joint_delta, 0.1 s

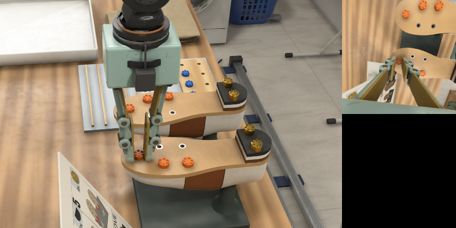R joints -4 22 108 0 50 94, 702 47 1050, 0 0 -100, -100 0 0, 20. Torso joints 45. Base. Camera 818 810 1737, -17 -77 -62, -98 18 5

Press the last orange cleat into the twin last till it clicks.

R500500501499500500513 B500500500
